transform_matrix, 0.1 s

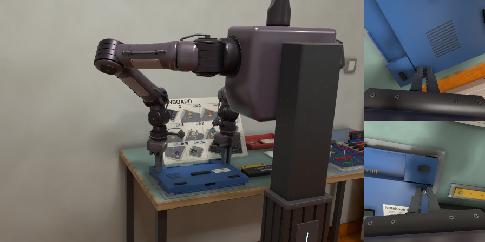R 374 -22 44, 0 0 -100, 24 -97 0, 12. L 373 274 44, 0 -1 -100, -86 51 0, 7. Base. Camera -911 690 570, 90 -36 -24, -36 -93 2
right matrix: 0.971 0.241 0.005 0.374 0.241 -0.971 -0.004 -0.022 0.004 0.005 -1.000 0.044; gripper: 0.012
left matrix: -0.507 -0.862 0.002 0.373 -0.862 0.507 -0.006 0.274 0.004 -0.004 -1.000 0.044; gripper: 0.007
base: 0.000 0.000 0.000

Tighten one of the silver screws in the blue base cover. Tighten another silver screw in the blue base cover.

right matrix: 0.971 0.241 0.004 0.374 0.241 -0.971 -0.004 -0.022 0.003 0.004 -1.000 0.043; gripper: 0.022
left matrix: -0.508 -0.861 0.002 0.373 -0.861 0.508 -0.004 0.274 0.003 -0.004 -1.000 0.044; gripper: 0.022
